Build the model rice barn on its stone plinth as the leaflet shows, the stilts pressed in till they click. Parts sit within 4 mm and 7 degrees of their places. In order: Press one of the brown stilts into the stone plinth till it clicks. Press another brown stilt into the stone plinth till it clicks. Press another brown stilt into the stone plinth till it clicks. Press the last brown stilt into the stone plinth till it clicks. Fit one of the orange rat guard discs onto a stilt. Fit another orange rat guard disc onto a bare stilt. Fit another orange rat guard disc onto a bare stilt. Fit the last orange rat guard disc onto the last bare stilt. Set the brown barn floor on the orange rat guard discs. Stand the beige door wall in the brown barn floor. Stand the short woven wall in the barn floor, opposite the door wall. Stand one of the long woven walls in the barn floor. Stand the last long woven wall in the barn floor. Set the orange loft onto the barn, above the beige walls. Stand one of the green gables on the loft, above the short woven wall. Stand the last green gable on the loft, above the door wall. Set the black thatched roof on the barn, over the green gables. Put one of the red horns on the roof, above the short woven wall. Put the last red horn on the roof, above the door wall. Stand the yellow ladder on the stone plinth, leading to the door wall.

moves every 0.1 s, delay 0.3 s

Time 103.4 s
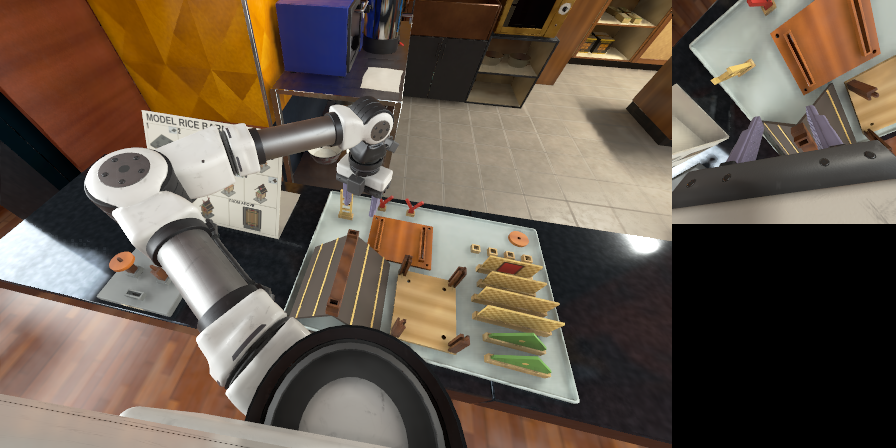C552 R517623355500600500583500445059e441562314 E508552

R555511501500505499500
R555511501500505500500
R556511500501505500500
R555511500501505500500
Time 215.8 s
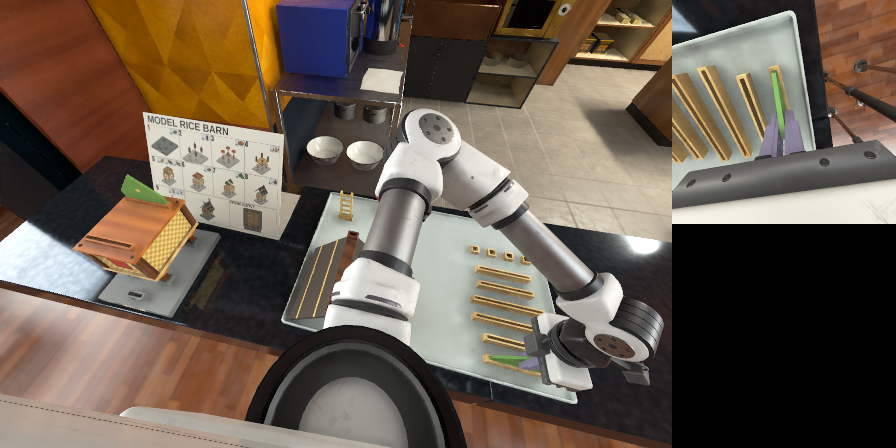C552 R592648275500600499475499403005e528560331 E508552

R481467519
R472470527
R465473531500499500500
R462475533
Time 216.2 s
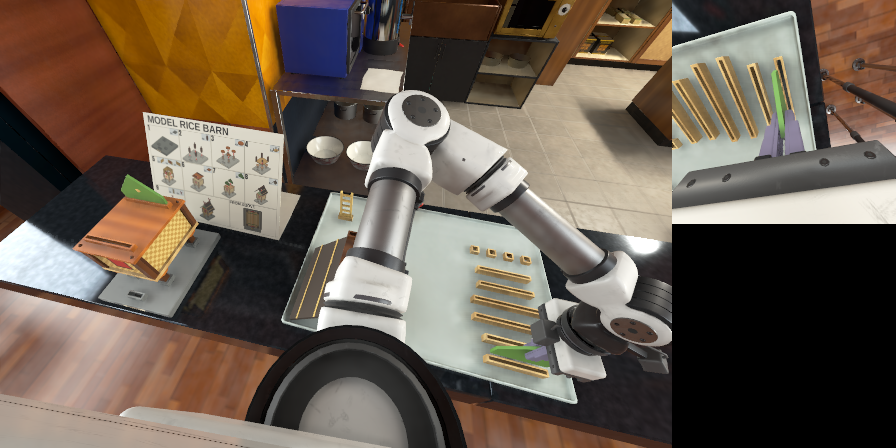C552 R588635279500600499474500403005e519552332 E508552

R461476533
R460477532
R458477530e440497488
R458477530500499501500e441499485
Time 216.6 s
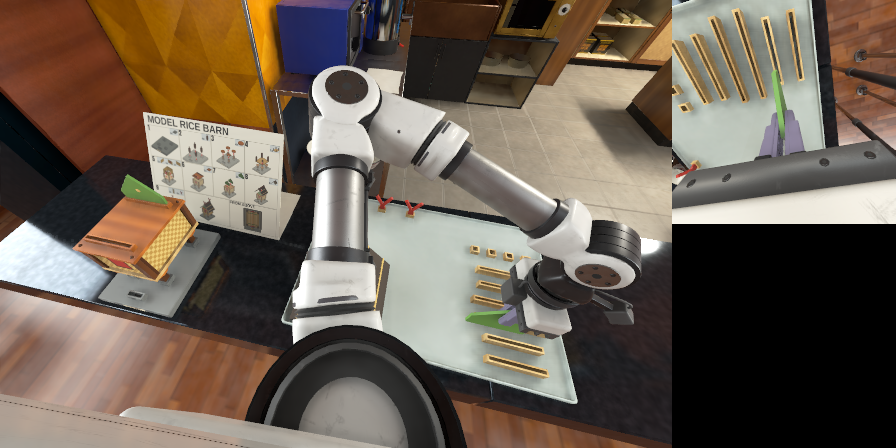C552 R572624293501600499475500403005e493546332 E508552

R457478529e443500480
R456479528
R454482527
R453485526
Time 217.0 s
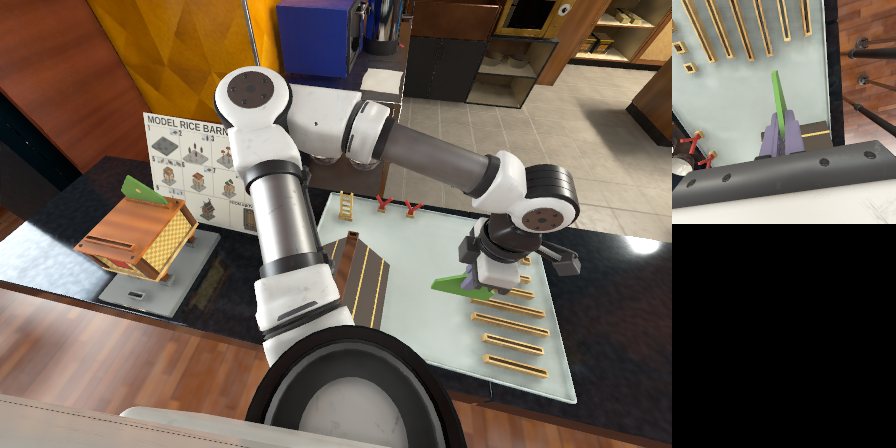C552 R554614306501600499476500403005e466545325 E508552

R451489525
R450492525
R449494524
R448495522
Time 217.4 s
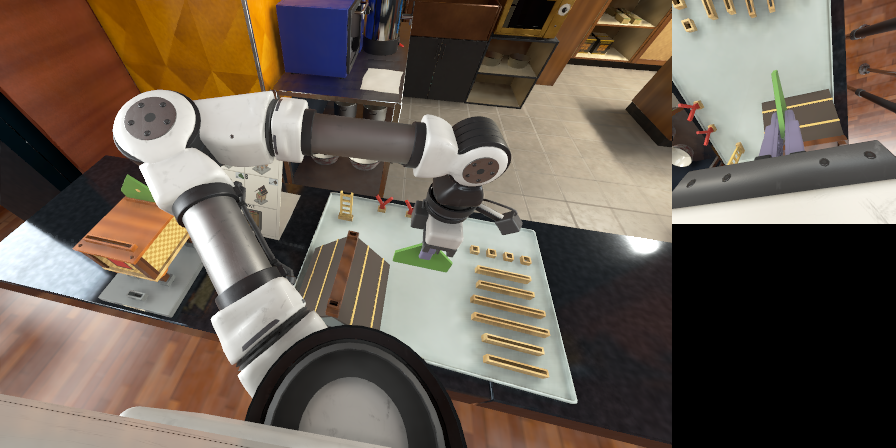C552 R534607317501600499476500403005e444548312 E508552

R448495520
R447495519
R447495517
R446495515501499501500
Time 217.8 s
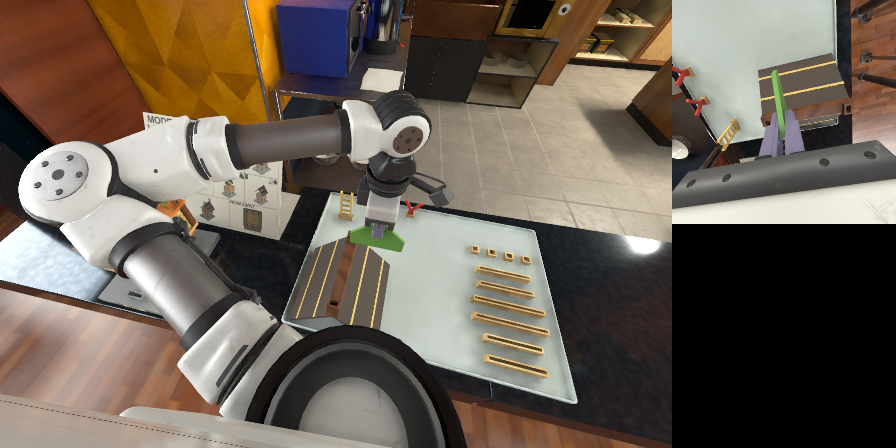C552 R512605326501600499476500403005e427554296 E508552

R445495514
R445495513e486499463
R445495510e490491463
R445494509e491496466
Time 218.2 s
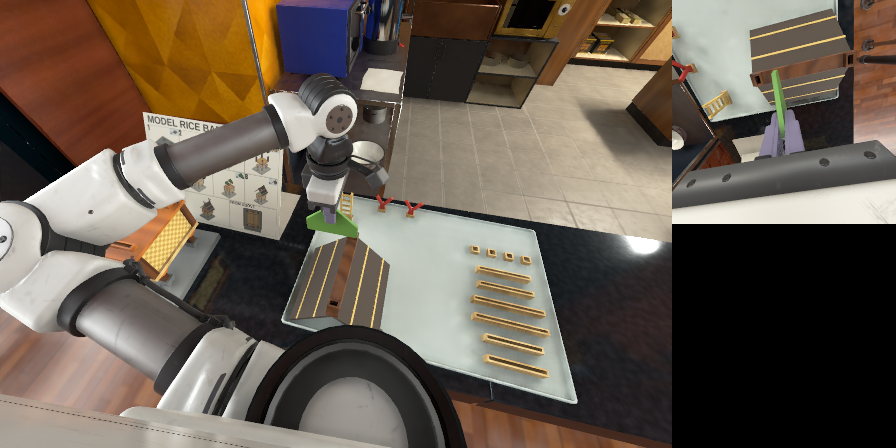C552 R489603333501600500477501403005e417559279 E508552

R445495507e493500470
R444495506e496490469
R444495504e498489472
R444494502e498496477
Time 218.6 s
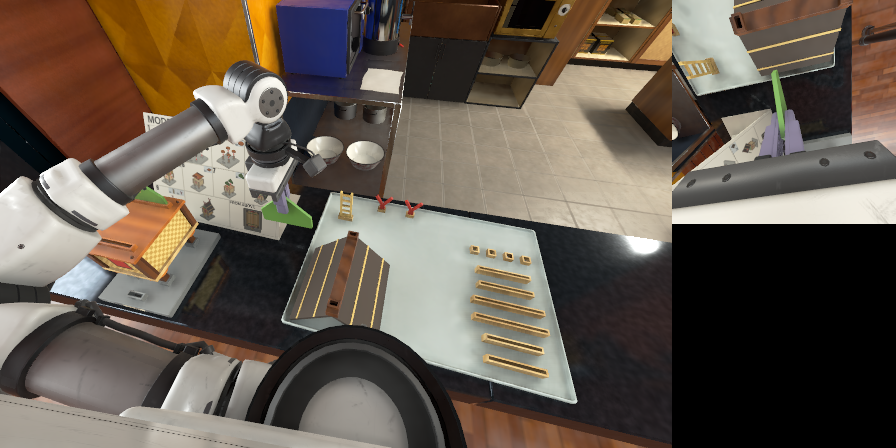C552 R465600336501600500477501403005e413558264 E508552

R444495500e497503479
R444495498e498502482
R444495496e502489483
R444494496500499501500e503486485
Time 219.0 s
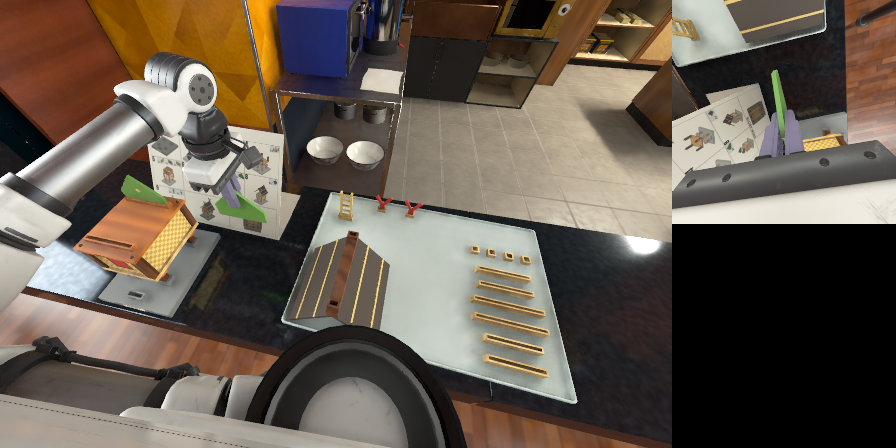C552 R441598337501600500477501403005e412556253 E508552

R444494495
R445496493
R445497490
R446497488
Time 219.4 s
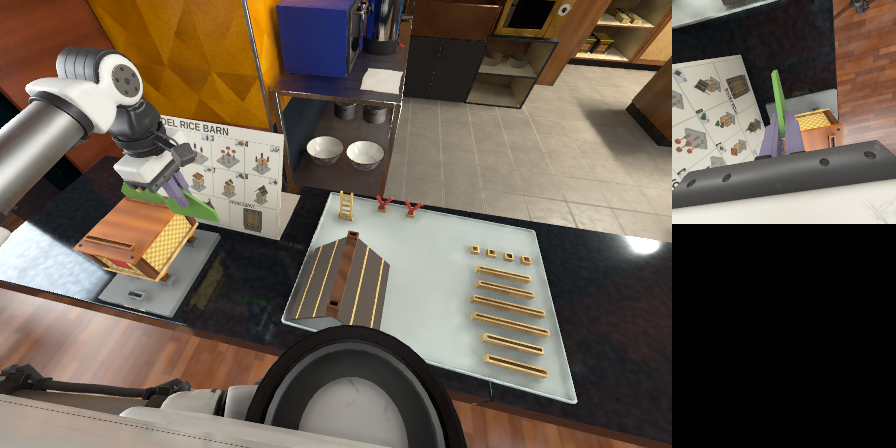C552 R417596336501600500477501403005e412553247 E508552

R446497486
R448499485
R455503486
R464507488
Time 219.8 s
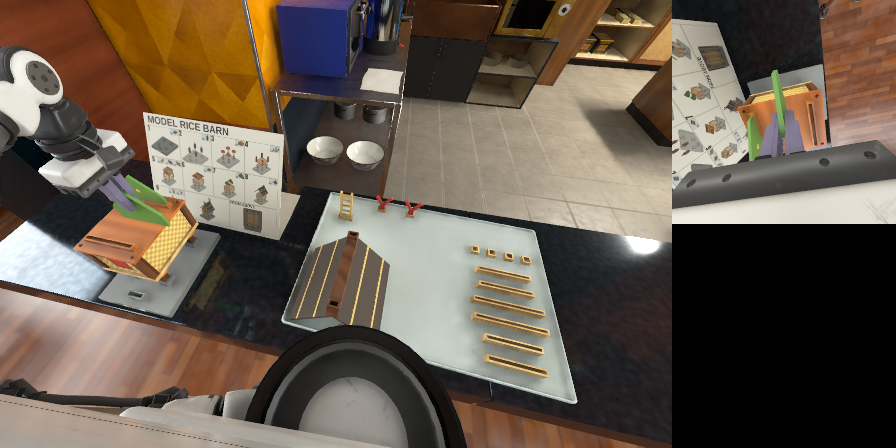C552 R394594331501600501477501403005e412555244 E508552

R478513493
R489517497
R496512499
hold
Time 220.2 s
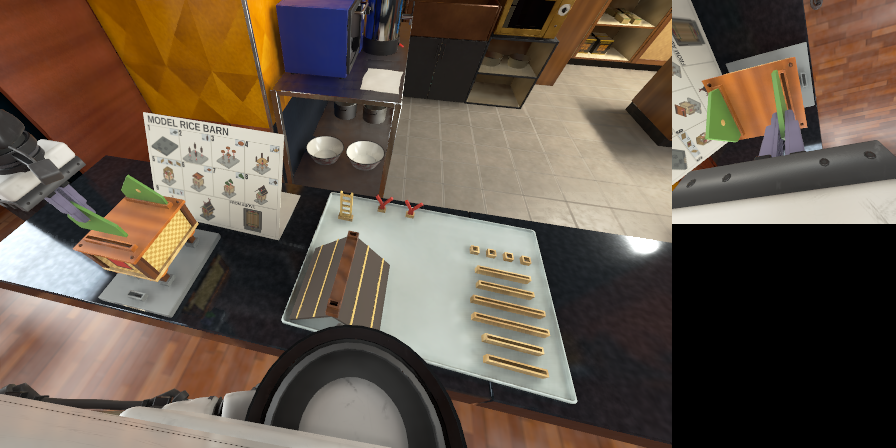C552 R378597326501600501477501403005e412557244 E508552

hold
R501500500
R501501501
R500504501
R500508500499500499500
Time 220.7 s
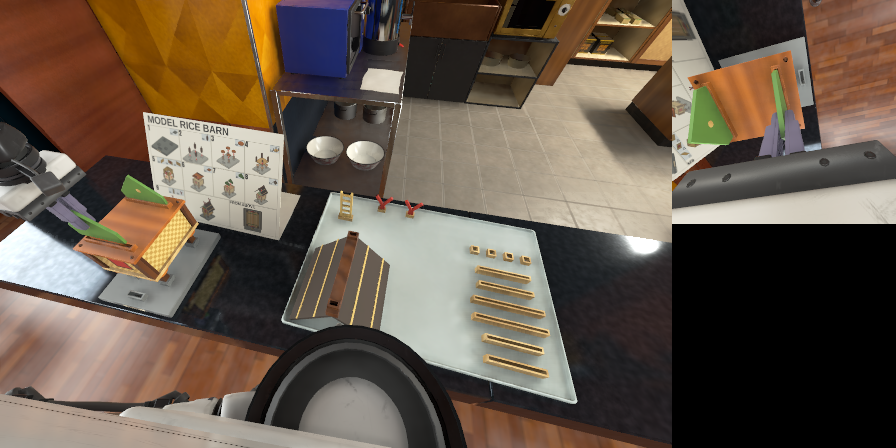C552 R377600325500600501477501403005e411558243 E508552

R501510500
R501509500
R500509500
R500509500
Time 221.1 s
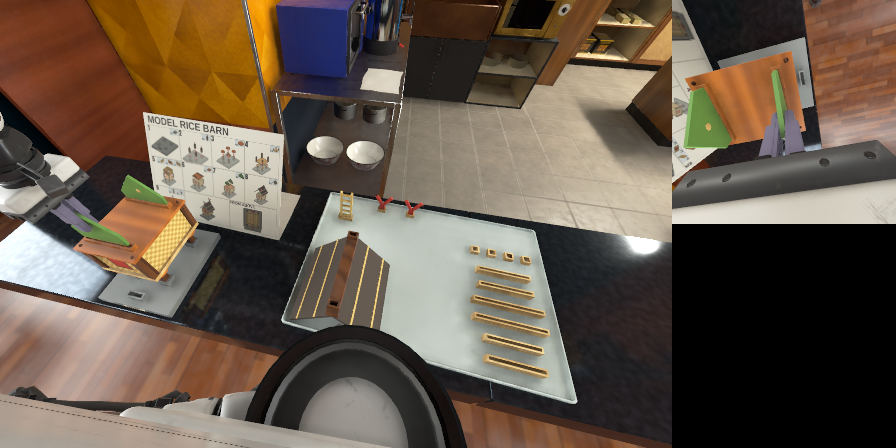C552 R377603325501600500477500403005e411560244 E508552

R500506500
hold
hold
R500501500500500500519
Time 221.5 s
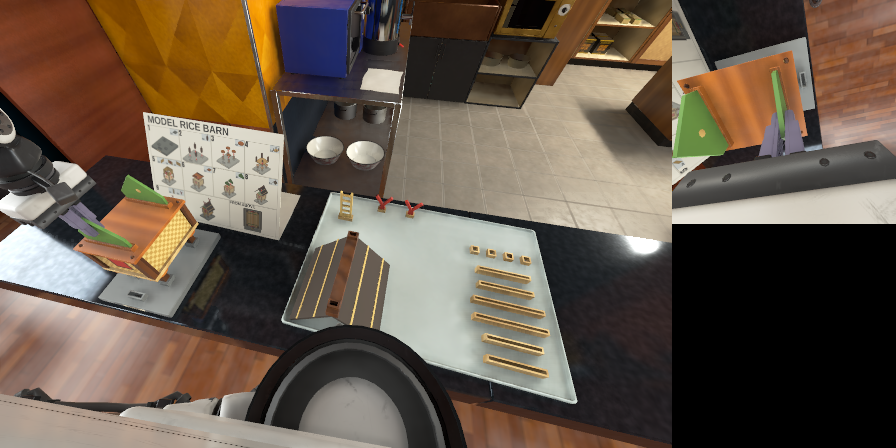C552 R377607325501600500477500403005e411561244 E508552

hold
hold
hold
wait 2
R500494500
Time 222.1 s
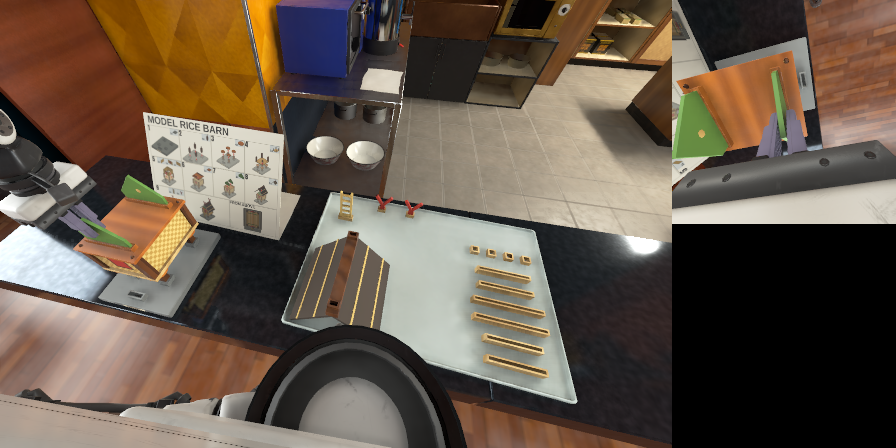C552 R377607325501600500477500403023e411561243 E508552

R500484500
R500474500
R500469500
R504469500500498500500
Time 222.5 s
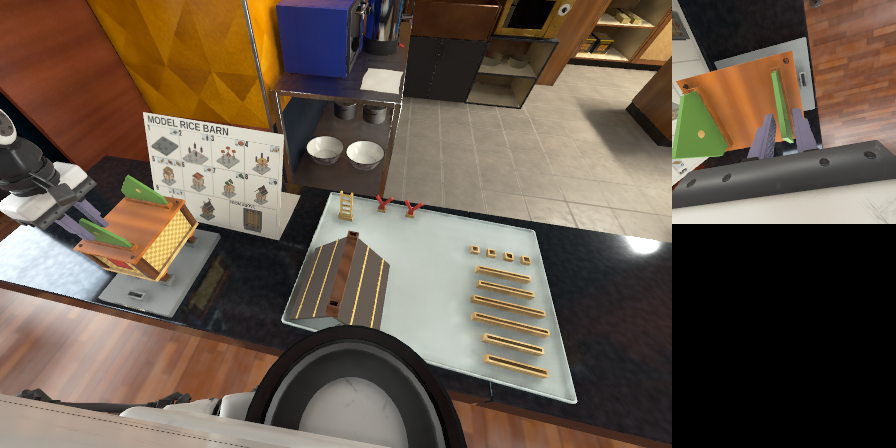C552 R377605325501600500477500403024e411560244 E508552

R512474499500496500500
R522482499500492500500
R535491498500487500500
R541499498500485500504
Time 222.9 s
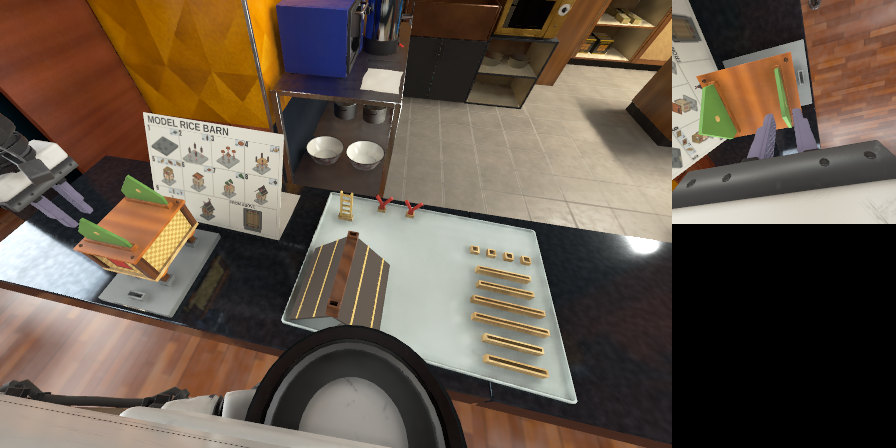C552 R379593325501600500479500402024e412554244 E508552

R542504498500485500500
R542508498500484500514
R546513498500483500500
R549516497500483499506
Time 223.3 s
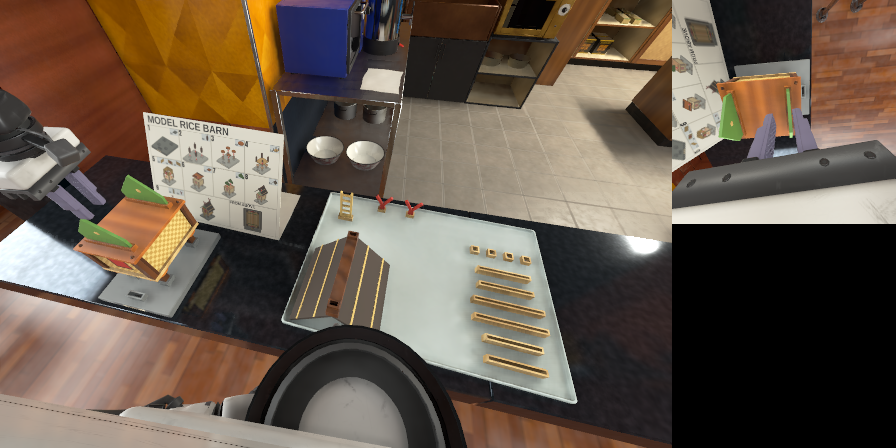C552 R393589325501600500498500400026e413551239 E508552

R551516497500482499500
R551516497500481499500
R550516497500482500500
R551517498500482500500e502491501
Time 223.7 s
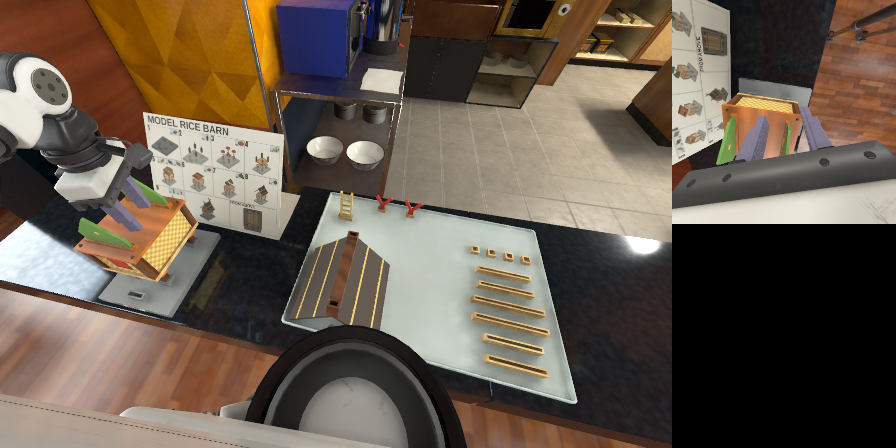C552 R413595323500600500522500403044e414551234 E508552

R551517498500481499500e503489506
R551516497500481499500
R551516497500482500500
R551516498500482500500e495507521
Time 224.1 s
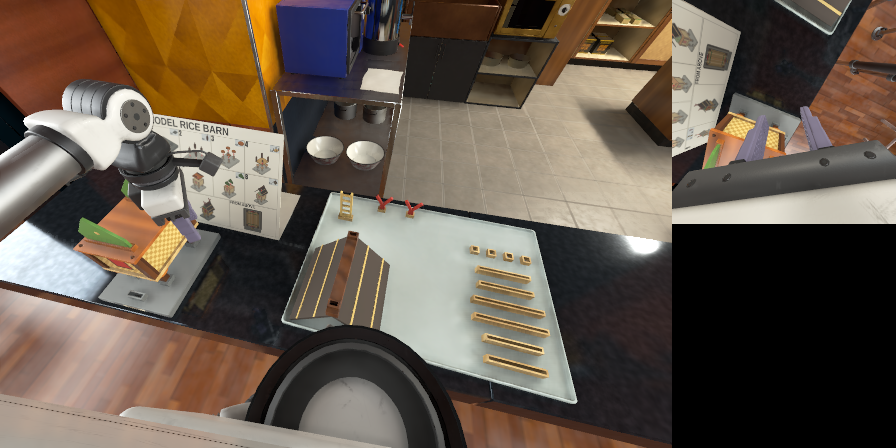C552 R435602322500600500548500412044e415547235 E508552

R551516498500481499500e495509526
R551517498501481499500e499500527
R551517497500482499500e500502533
R551516497500482499500e500509540
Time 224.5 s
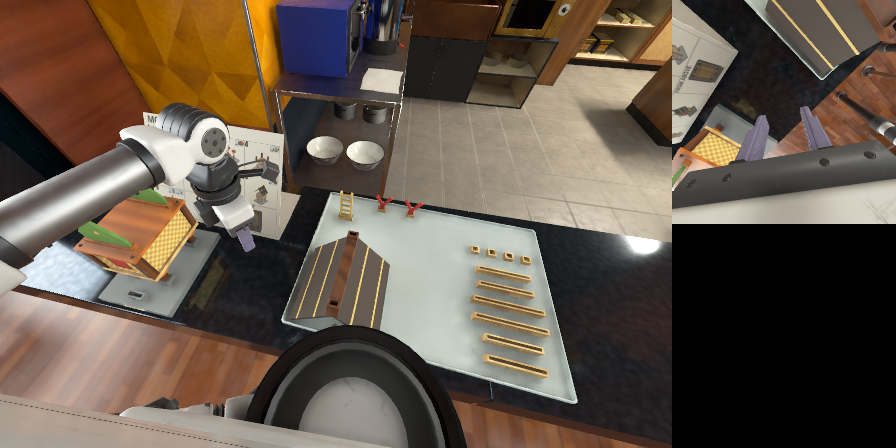C552 R457609321499600500570500428044e414547244 E508552

R551516498500481499500e504503544
R549517498500482500500e509494545
R547516497500483500500e512495546
R540514497500485499500e510509542
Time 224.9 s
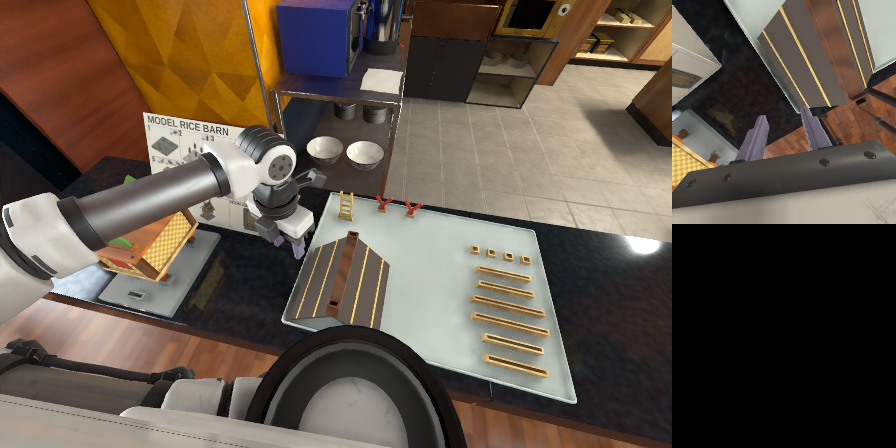C552 R479617320500600500587500450044e415548260 E508552

R529511498500489499500e507515533
R517507499500493499500e505510520
R507503500e503503508
R502500500e500501501
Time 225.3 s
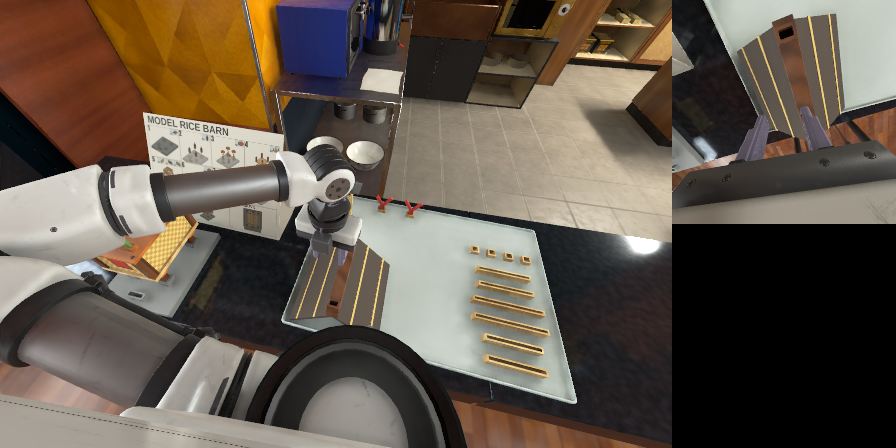C552 R497623319500600499596500471044e419549278 E508552

hold
hold
R502508498
R504516497500501501500
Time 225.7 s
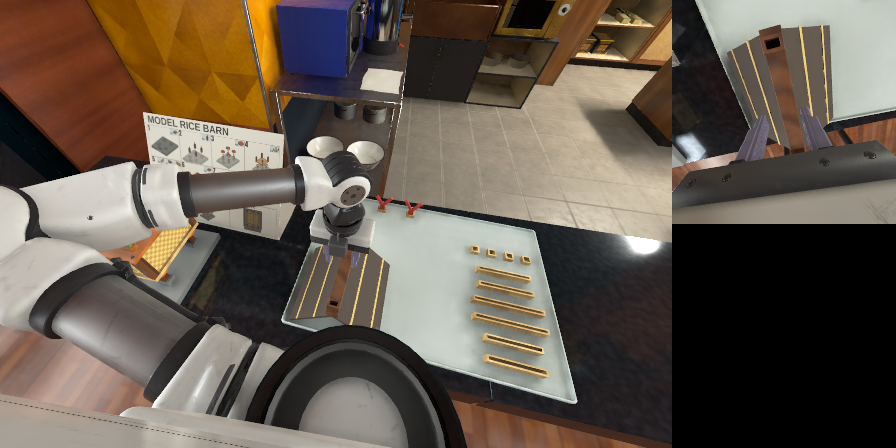C552 R500624319500600499597499475044e420550281 E508552

R504520498
R502520499
R500517499
R500513499
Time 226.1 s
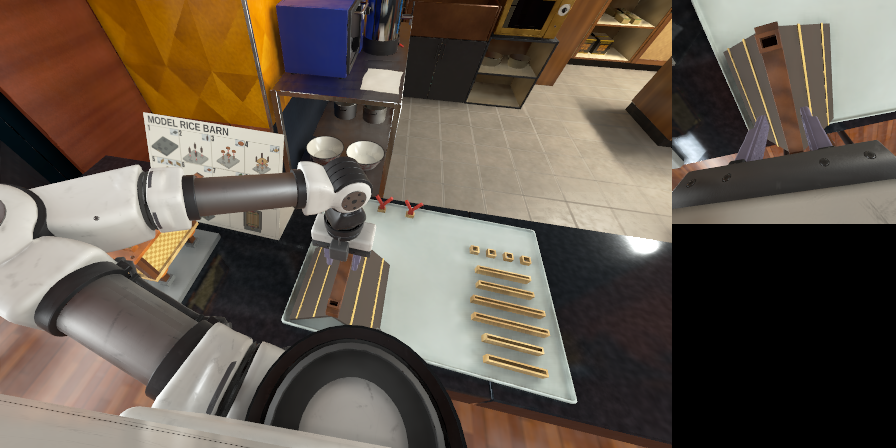C552 R501629318500600499597500475044e421552284 E508552

R500507500
hold
hold
R500500500500500500460
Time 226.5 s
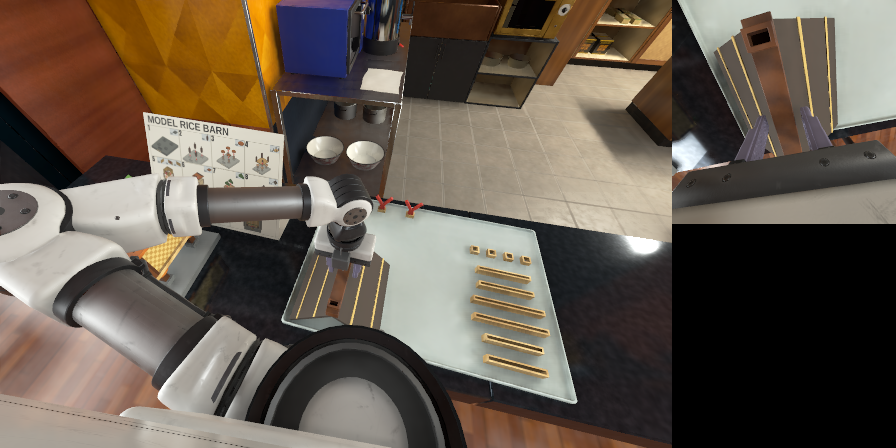C552 R501635318500600499597500475044e421554285 E508552

R500500500500500500460
R500500500500500500460
R500500500500500500463
hold
hold
